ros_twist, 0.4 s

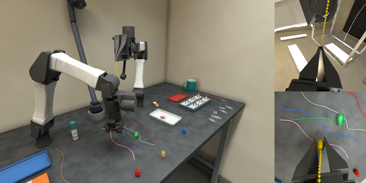R 282 -6 86, -16 20 -97, 76 65 1, 19. L 307 -17 391, 60 -80 9, 80 60 3, 3. Camera 786 -318 476, -72 60 -36, 64 76 -2

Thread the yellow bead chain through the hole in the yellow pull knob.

right_twist: {linear: {x: 0.000, y: 0.000, z: 0.000}, angular: {x: 0.00, y: 0.00, z: 0.00}}
right_gripper: {position: 0.017}
left_twist: {linear: {x: -0.003, y: 0.004, z: -0.038}, angular: {x: 0.12, y: 0.10, z: 0.00}}
left_gripper: {position: 0.002}
